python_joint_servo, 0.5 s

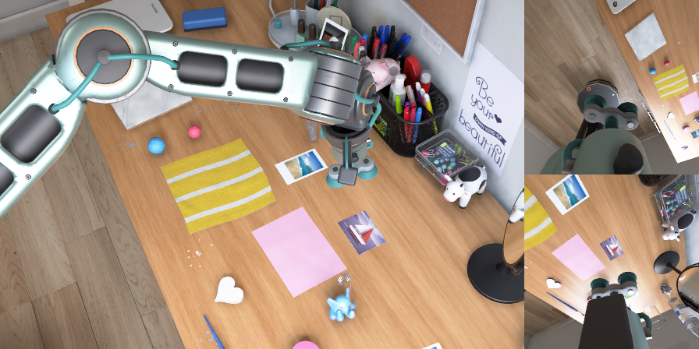R joints 119 22 -56 67 -51 -37 -38, 527 -651 915, 7 -9 -99, 50 -86 11, 40. L joints 144 -15 39 67 42 -72 -1, 556 -31 1124, 0 0 -100, 0 -100 0, 40. Torso joints 605. Camera -65 -769 1707, 55 25 -79, 33 -94 -7
right.servo_j([2.080, 0.379, -0.984, 1.176, -0.887, -0.647, -0.657])
right.gripper.move(0.040)
left.servo_j([2.519, -0.259, 0.677, 1.165, 0.729, -1.260, -0.012])
left.gripper.move(0.040)
torso.move(0.605)

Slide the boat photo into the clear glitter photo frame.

right.servo_j([1.819, 0.557, -0.840, 0.842, -0.851, -0.591, -0.780])
left.servo_j([2.520, -0.258, 0.678, 1.167, 0.729, -1.260, -0.012])
